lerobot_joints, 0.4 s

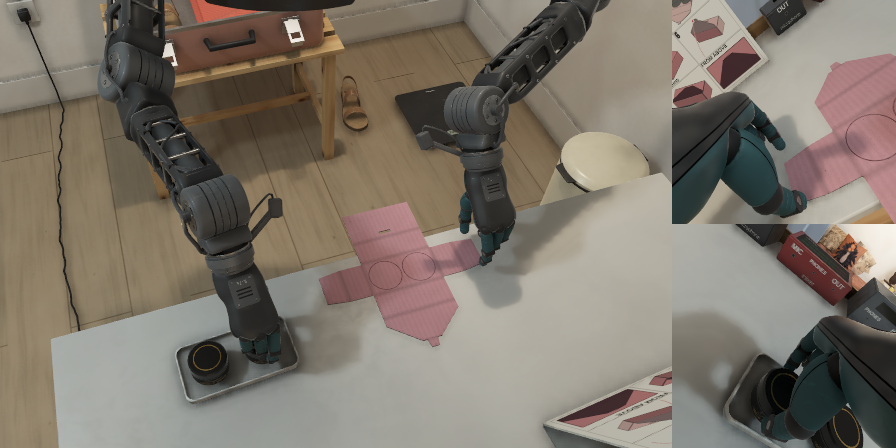R joints 68 -1 -46 45 36 -64 10, 746 5 873, 1 0 -100, 92 39 1, 33, tips 15 13 124, 15 78 126, 6 44 69, -10 40 62. L joints 93 67 -102 111 52 -66 73, 571 338 873, 1 0 -100, -95 -32 -1, 34, tips 15 -13 125, 15 -81 125, 6 -43 74, -10 -40 66. Torso joints 250. Base. Camera 1182 97 1723, -61 1 -80, 0 100 1
{"right_j1.pos": 67.9, "right_j2.pos": -1.2, "right_j3.pos": -46.1, "right_j4.pos": 45.3, "right_j5.pos": 35.8, "right_j6.pos": -64.4, "right_j7.pos": 10.3, "right_grip.pos": 34, "right_thumb_x.pos": 15.2, "right_thumb_y.pos": 12.9, "right_thumb_z.pos": 124.4, "right_index_x.pos": 15.1, "right_index_y.pos": 77.6, "right_index_z.pos": 125.5, "right_middle_x.pos": 5.9, "right_middle_y.pos": 44.0, "right_middle_z.pos": 69.3, "right_ring_x.pos": -10.2, "right_ring_y.pos": 40.3, "right_ring_z.pos": 61.5, "left_j1.pos": 93.2, "left_j2.pos": 67.2, "left_j3.pos": -102.4, "left_j4.pos": 110.8, "left_j5.pos": 51.7, "left_j6.pos": -65.8, "left_j7.pos": 73.2, "left_grip.pos": 35, "left_thumb_x.pos": 14.9, "left_thumb_y.pos": -13.2, "left_thumb_z.pos": 124.5, "left_index_x.pos": 14.9, "left_index_y.pos": -80.8, "left_index_z.pos": 125.3, "left_middle_x.pos": 6.3, "left_middle_y.pos": -43.1, "left_middle_z.pos": 74.2, "left_ring_x.pos": -10.1, "left_ring_y.pos": -40.0, "left_ring_z.pos": 66.0, "t1.pos": 249.7, "forward.pos": 0.0, "left.pos": 0.0, "turn_left.pos": 0.0}

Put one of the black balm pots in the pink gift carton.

{"right_j1.pos": 69.1, "right_j2.pos": -1.2, "right_j3.pos": -45.6, "right_j4.pos": 45.9, "right_j5.pos": 36.1, "right_j6.pos": -66.1, "right_j7.pos": 10.4, "right_grip.pos": 19, "right_thumb_x.pos": 16.0, "right_thumb_y.pos": 28.1, "right_thumb_z.pos": 122.5, "right_index_x.pos": 16.4, "right_index_y.pos": 63.6, "right_index_z.pos": 123.4, "right_middle_x.pos": 5.9, "right_middle_y.pos": 44.0, "right_middle_z.pos": 65.8, "right_ring_x.pos": -10.2, "right_ring_y.pos": 41.3, "right_ring_z.pos": 57.1, "left_j1.pos": 93.2, "left_j2.pos": 67.2, "left_j3.pos": -102.4, "left_j4.pos": 110.7, "left_j5.pos": 51.7, "left_j6.pos": -65.8, "left_j7.pos": 73.2, "left_grip.pos": 35, "left_thumb_x.pos": 14.8, "left_thumb_y.pos": -12.8, "left_thumb_z.pos": 124.4, "left_index_x.pos": 15.0, "left_index_y.pos": -81.1, "left_index_z.pos": 125.2, "left_middle_x.pos": 6.3, "left_middle_y.pos": -42.8, "left_middle_z.pos": 73.4, "left_ring_x.pos": -10.1, "left_ring_y.pos": -40.1, "left_ring_z.pos": 65.8, "t1.pos": 249.8, "forward.pos": 0.0, "left.pos": 0.0, "turn_left.pos": 0.0}
